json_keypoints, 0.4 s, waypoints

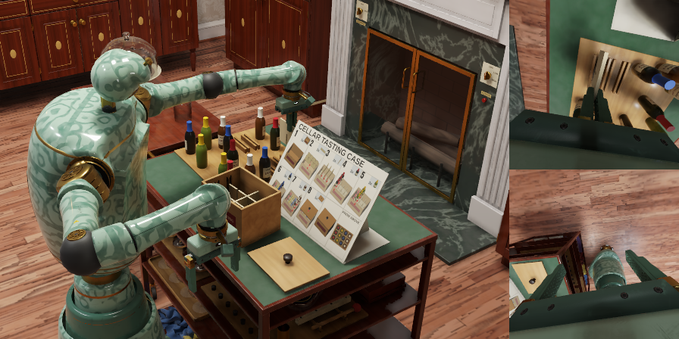R 420 -382 1040, 0 0 -100, -72 -70 0, 110. L 552 571 942, 0 0 -100, -80 -60 0, 4. Base. Camera 635 -1608 2072, -8 85 -51, 100 10 0
{"right": {"points": [420.4, -382.6, 1159.6, 466.6, -336.9, 1039.6, 373.3, -427.4, 1039.6]}, "left": {"points": [552.4, 571.2, 1061.6, 542.9, 563.8, 941.6, 562.0, 578.1, 941.5]}, "base": [0.0, 0.0, 0.000]}

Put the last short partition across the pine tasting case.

{"right": {"points": [420.3, -382.9, 1159.6, 466.5, -337.1, 1039.6, 373.2, -427.6, 1039.6]}, "left": {"points": [529.8, 544.9, 1139.1, 521.7, 538.1, 1019.2, 536.4, 551.6, 1019.1]}}
